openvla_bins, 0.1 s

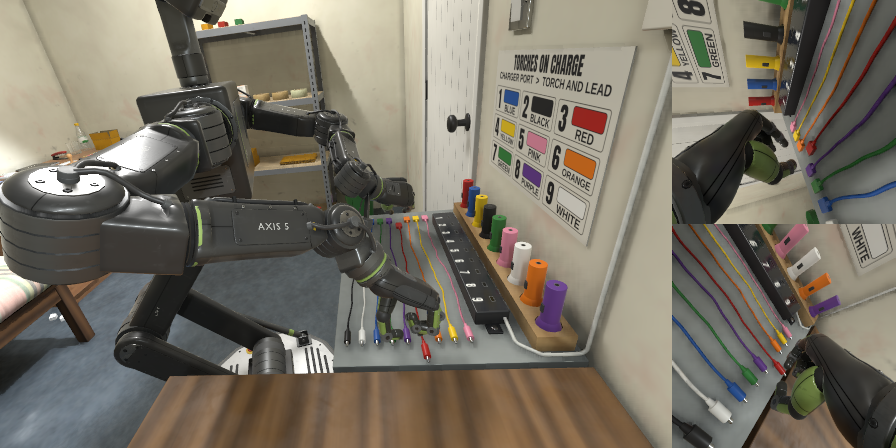R 121 185 531, 10 98 20, 99 -12 9, 11, tips 17 27 106, 18 63 106, 6 44 73, -10 40 65, -21 39 59. L 169 -37 911, 15 31 94, -99 11 12, 11, tips 15 -28 125, 15 -65 125, 6 -44 75, -10 -40 67, -21 -39 60. Base. Camera 1241, -11 -89 -44

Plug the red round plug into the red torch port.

130 129 128 129 133 129 22 127 129 127 128 125 127 128 128 128 128 128 128 128 128 128 128 130 128 128 128 128 31 128 128 128 128 128 128 128 128 128 128 128 128 128 128 128 128 128 128
